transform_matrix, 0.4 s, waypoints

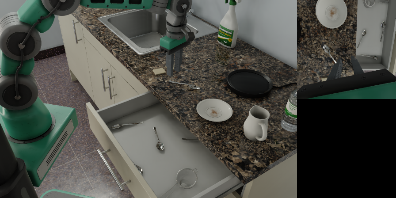R 392 -423 256, -1 0 -100, -85 53 1, 30. Camera -529 -562 857, 76 20 -62, 24 -97 -1
matrix: -0.527 -0.850 -0.005 0.392 -0.850 0.527 0.004 -0.423 0.000 0.006 -1.000 0.256; gripper: 0.030

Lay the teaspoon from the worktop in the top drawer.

matrix: -0.264 -0.965 0.000 0.460 -0.965 0.264 0.003 -0.445 -0.003 0.000 -1.000 0.196
